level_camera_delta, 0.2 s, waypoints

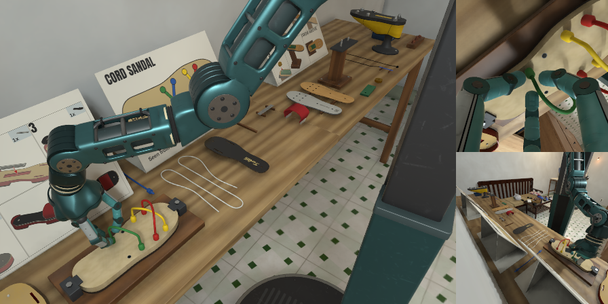R -266 596 480, 30 95 0, 93 -29 -24, 20, tips 0 -18 152, 16 9 152, -16 9 152. Base. Camera 669, -1 62 79, 100 1 0

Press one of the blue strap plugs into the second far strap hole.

R501488496500500500501t500500500i501500500m500500500 B500500500
